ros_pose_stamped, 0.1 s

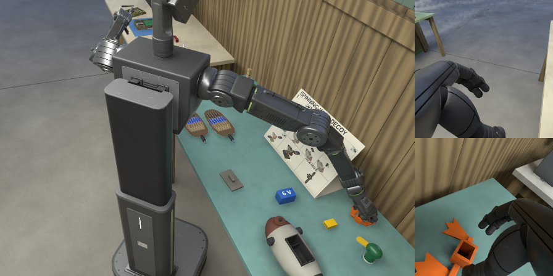R 167 -808 859, 22 -10 -97, -44 -90 0, 53, tips 12 7 105, 20 72 106, 6 71 105, -9 34 56, -18 33 50. L 658 564 1092, 58 -1 -82, -1 -100 0, 50, tips 12 -7 104, 20 -70 105, 6 -70 105, -8 -34 55, -18 -33 50. Base. Camera -777 -434 1888, 71 22 -67, 36 -93 8
right_pose: {position: {x: 0.1670, y: -0.8084, z: 0.8591}, orientation: {x: 0.966, y: -0.226, z: 0.119, w: 0.026}}
right_gripper: {position: 0.0525}
right_thumb: {thumb_x: 0.0123, thumb_y: 0.0067, thumb_z: 0.1048}
right_index: {index_x: 0.0203, index_y: 0.0722, index_z: 0.1058}
right_middle: {middle_x: 0.0057, middle_y: 0.0714, middle_z: 0.1051}
right_ring: {ring_x: -0.0086, ring_y: 0.0337, ring_z: 0.0556}
right_little: {little_x: -0.0182, little_y: 0.0330, little_z: 0.0503}
left_pose: {position: {x: 0.6583, y: 0.5642, z: 1.0918}, orientation: {x: 0.953, y: -0.007, z: 0.302, w: 0.002}}
left_gripper: {position: 0.0502}
left_thumb: {thumb_x: 0.0123, thumb_y: -0.0074, thumb_z: 0.1040}
left_index: {index_x: 0.0199, index_y: -0.0700, index_z: 0.1052}
left_middle: {middle_x: 0.0057, middle_y: -0.0704, middle_z: 0.1055}
left_ring: {ring_x: -0.0083, ring_y: -0.0340, ring_z: 0.0553}
left_little: {little_x: -0.0179, little_y: -0.0331, little_z: 0.0499}
base: {forward: 0.0000, left: 0.0000, turn_left: 0.000}

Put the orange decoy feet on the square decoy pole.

right_pose: {position: {x: 0.1725, y: -0.8110, z: 0.8416}, orientation: {x: 0.966, y: -0.226, z: 0.119, w: 0.027}}
right_gripper: {position: 0.0468}
right_thumb: {thumb_x: 0.0123, thumb_y: 0.0096, thumb_z: 0.1048}
right_index: {index_x: 0.0203, index_y: 0.0688, index_z: 0.1058}
right_middle: {middle_x: 0.0057, middle_y: 0.0665, middle_z: 0.1051}
right_ring: {ring_x: -0.0086, ring_y: 0.0338, ring_z: 0.0551}
right_little: {little_x: -0.0180, little_y: 0.0330, little_z: 0.0504}
left_pose: {position: {x: 0.6584, y: 0.5641, z: 1.0918}, orientation: {x: 0.953, y: -0.007, z: 0.302, w: 0.003}}
left_gripper: {position: 0.0501}
left_thumb: {thumb_x: 0.0124, thumb_y: -0.0075, thumb_z: 0.1040}
left_index: {index_x: 0.0195, index_y: -0.0702, index_z: 0.1049}
left_middle: {middle_x: 0.0058, middle_y: -0.0704, middle_z: 0.1055}
left_ring: {ring_x: -0.0083, ring_y: -0.0342, ring_z: 0.0555}
left_little: {little_x: -0.0177, little_y: -0.0331, little_z: 0.0500}
